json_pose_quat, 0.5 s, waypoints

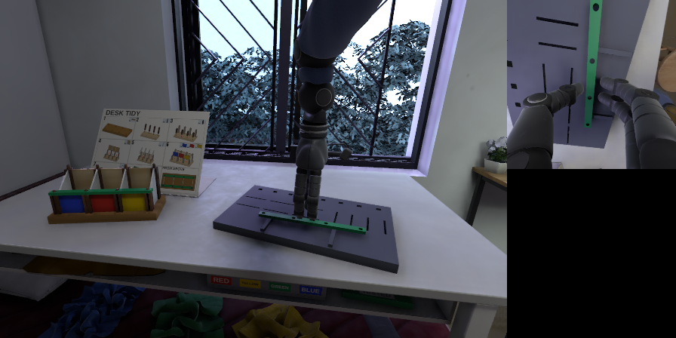R 751 -541 75, 1 0 -100, -100 -4 -1, 27, tips 0 -25 177, 15 24 178, -15 24 178. Base. Camera 147 -626 367, 89 34 -31, 36 -93 1
{"arm": {"position": [0.751, -0.541, 0.075], "rotation": [0.002, -0.722, 0.692, -0.004], "gripper": 0.027, "thumb": [0.000, -0.025, 0.177], "index": [0.015, 0.024, 0.178], "middle": [-0.015, 0.024, 0.178]}, "base": [0.000, 0.000, 0.000]}

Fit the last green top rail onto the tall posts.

{"arm": {"position": [0.754, -0.549, 0.067], "rotation": [0.001, -0.721, 0.692, -0.007], "thumb": [0.000, -0.027, 0.177]}}
